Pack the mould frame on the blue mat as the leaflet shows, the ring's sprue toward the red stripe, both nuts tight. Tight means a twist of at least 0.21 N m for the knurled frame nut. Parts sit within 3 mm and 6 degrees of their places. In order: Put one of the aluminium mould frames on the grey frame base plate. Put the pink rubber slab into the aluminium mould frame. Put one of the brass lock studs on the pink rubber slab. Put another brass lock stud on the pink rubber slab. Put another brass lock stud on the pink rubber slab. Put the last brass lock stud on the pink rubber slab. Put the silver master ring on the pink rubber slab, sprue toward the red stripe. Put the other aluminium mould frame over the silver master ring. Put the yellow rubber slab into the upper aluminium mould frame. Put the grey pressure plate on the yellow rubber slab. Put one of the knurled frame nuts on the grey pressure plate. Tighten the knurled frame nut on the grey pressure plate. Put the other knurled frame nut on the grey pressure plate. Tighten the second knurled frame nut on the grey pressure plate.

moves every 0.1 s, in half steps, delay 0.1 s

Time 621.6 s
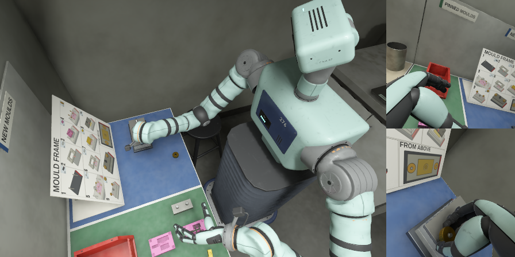C554 R451706381500600500452500588025t511521604i520556605m505561606e520685402 L507664289451544575579485560080t513510603i518411604m503411605e610670243

Ri500508500m500504499
hold
R502496502
R502492502500492500500
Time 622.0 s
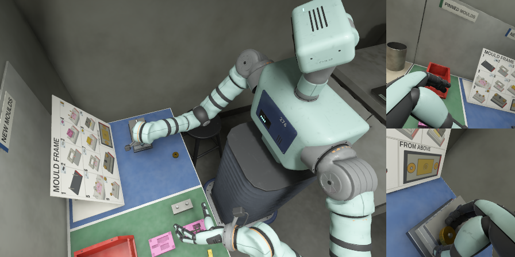C554 R451706381500600500452500588039t512514604i520565605m505566605e520685402 L507664289451544575579485560080t513510603i518411604m503411605e610670243

R502488504500480500500
R502484504500468500500
R502482502498464500500
R502480502498462500500
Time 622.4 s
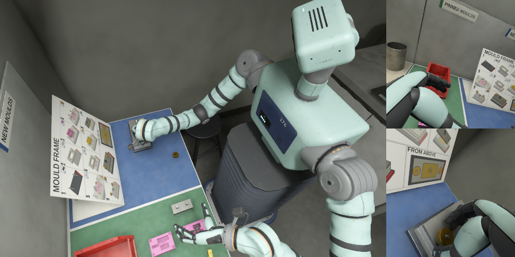C554 R451704381500600501440499580039t512513604i520565605m505566605e519685407 L507664289451544575579485560080t513510603i518411604m503411605e610670243

R502480502500464500500e485492553
R502488502500478500500
hold
hold
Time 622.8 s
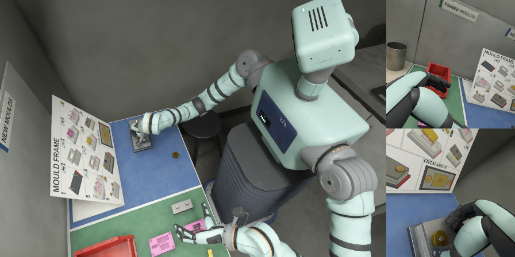C554 R451701381500600501423499563040t512513604i520565605m505566605e517685417 L507664289451544575579485560080t513510603i518411604m503411605e610670243

hold
R516488497500494500500
R537480492500488500500
R565480482500478500500
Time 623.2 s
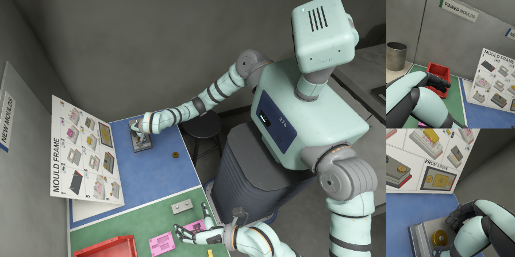C554 R452700381500600500421500562040t512513604i520565605m505566605e518685417 L507664289451544575579485560080t513510603i518411604m503411605e610670243

R592484474500468500500
R604492471500464500500m501499500e560536508
R608504471500462498500e557530520
R600524472500464498500
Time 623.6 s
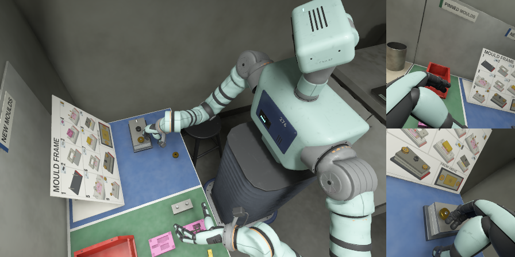C554 R470697376499600500410499543039t512513604i520565605m505566605e529693417 L507664289451544575579485560080t513510603i518411604m503411605e610670243

R588538476500468498500
R565536482500476498500
R541526491500486498500
R520514495
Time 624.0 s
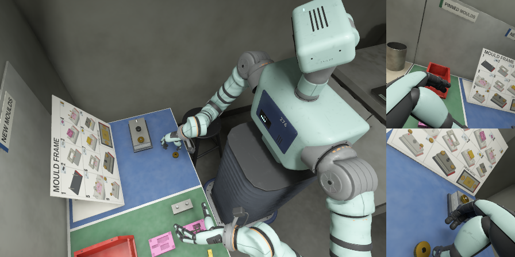C554 R489704370499600501402499521039t512513604i520565605m506565605e537696426 L507664289451544575579485560080t513510603i518411604m503411605e610670243

R508504499498498498500
hold
hold
hold
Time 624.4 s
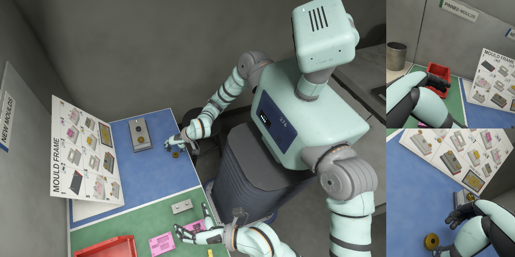C554 R491706369500600500402500518039t512513604i520565605m506565605e538696427 L507664289451544575579485560080t513510603i518411604m503411605e610670243

hold
R500498504
hold
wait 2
R500512502e487492517
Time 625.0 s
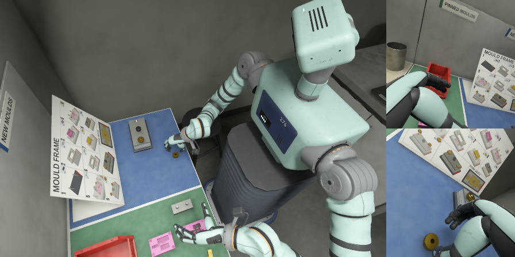C554 R491706370500600500402500518039t512513604i520565605m506565605e538696428 L507664289451544575579485560080t513510603i518411604m503411605e610670243

R500526502e482486529
R502532502e486488527
R502532502
R502528502
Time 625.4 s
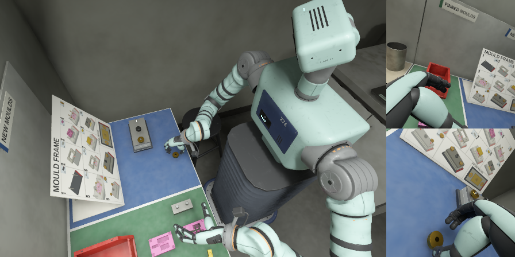C554 R491711370500600500402500518039t512513604i520565605m506565605e535694432 L507664289451544575579485560080t513510603i518411604m503411605e610670243

R500522502t500503500i500498500m500498500
R500514502t500505500i500496500m500495500
R502506502
Rt500504500i500496500m500495500
